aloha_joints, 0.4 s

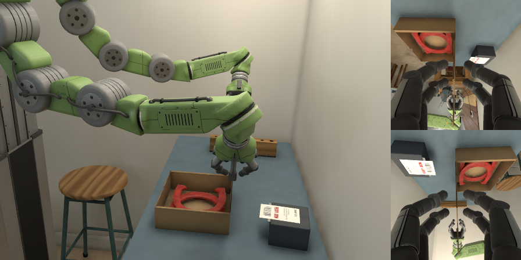R joints 13 33 41 25 92 -134 -134, 637 -165 266, -1 66 -76, -100 0 0, 25, tips 18 -21 146, 18 21 147, -18 21 147, -18 -21 147. L joints 19 40 23 40 99 -145 -129, 635 220 263, 1 -65 -76, 100 0 1, 26, tips 18 21 147, 18 -21 147, -18 -21 147, -18 21 147. Torso joints 811. Base. Camera 640 -1012 670, -12 93 -35, 99 13 3
[0.328, 0.704, 0.396, 0.690, 1.735, -2.526, -2.245, 0.20, 0.018, 0.021, 0.147, 0.018, -0.021, 0.147, -0.018, -0.021, 0.147, -0.018, 0.021, 0.147, 0.234, 0.574, 0.721, 0.439, 1.597, -2.347, -2.342, 0.20, 0.018, -0.021, 0.146, 0.018, 0.021, 0.147, -0.018, 0.021, 0.147, -0.018, -0.021, 0.147, 0.811, 0.000, 0.000, 0.000]

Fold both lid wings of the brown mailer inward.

[0.281, 0.665, 0.328, 0.756, 1.638, -2.405, -2.329, 0.11, 0.018, 0.015, 0.147, 0.018, -0.014, 0.147, -0.018, -0.014, 0.147, -0.018, 0.015, 0.146, 0.191, 0.534, 0.651, 0.506, 1.522, -2.237, -2.414, 0.12, 0.018, -0.016, 0.146, 0.018, 0.015, 0.146, -0.018, 0.015, 0.146, -0.018, -0.015, 0.146, 0.811, 0.000, 0.000, 0.000]
